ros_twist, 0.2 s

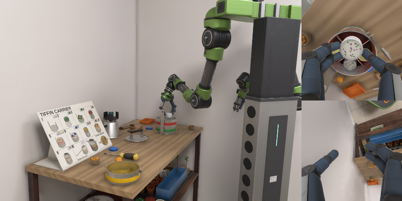R 324 -159 1011, 25 7 -97, -48 87 -6, 56, tips 0 -37 145, 12 36 146, -12 36 147. L 512 299 968, -8 -7 -99, -1 100 -7, 39, tips 0 28 145, 12 -30 147, -12 -25 146. Base. Camera -1168 1070 1342, 92 -35 -15, -35 -94 2

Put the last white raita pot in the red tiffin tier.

right_twist: {linear: {x: 0.000, y: 0.000, z: 0.000}, angular: {x: 0.00, y: 0.00, z: 0.00}}
right_gripper: {position: 0.056}
right_thumb: {thumb_x: 0.000, thumb_y: 0.000, thumb_z: 0.000}
right_index: {index_x: 0.000, index_y: 0.000, index_z: 0.000}
right_middle: {middle_x: 0.000, middle_y: 0.000, middle_z: 0.000}
left_twist: {linear: {x: 0.003, y: 0.003, z: -0.099}, angular: {x: 0.00, y: 0.00, z: 0.00}}
left_gripper: {position: 0.024}
left_thumb: {thumb_x: 0.000, thumb_y: 0.000, thumb_z: 0.000}
left_index: {index_x: 0.000, index_y: 0.000, index_z: 0.000}
left_middle: {middle_x: 0.000, middle_y: 0.000, middle_z: 0.000}
cmd_vel: {linear: {x: 0.000, y: 0.000}, angular: {z: 0.00}}
